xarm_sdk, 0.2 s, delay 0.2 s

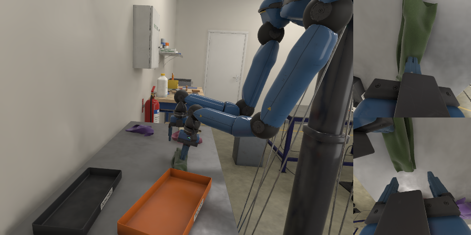R 474 -218 72, 1 1 -100, 100 -2 1, 80. L 444 -90 31, 20 -1 -98, -98 2 -21, 1. Base. Camera 442 892 469, 4 -97 -24, -100 -6 5
right.set_servo_cartesian([473.7, -217.9, 72.2, 179.5, -0.3, 88.6])
right.set_gripper_position(723)
left.set_servo_cartesian([444.2, -90.2, 31.2, -168.2, -0.1, -91.3])
left.set_gripper_position(8)
base.move(0.0, 0.0, 0.0)

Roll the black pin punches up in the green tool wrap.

right.set_servo_cartesian([474.0, -217.9, 72.0, 179.5, -0.3, 88.6])
left.set_servo_cartesian([458.9, -90.6, 29.9, -170.9, -0.2, -91.2])
left.set_gripper_position(82)
base.move(-0.1, 0.2, 0.0)
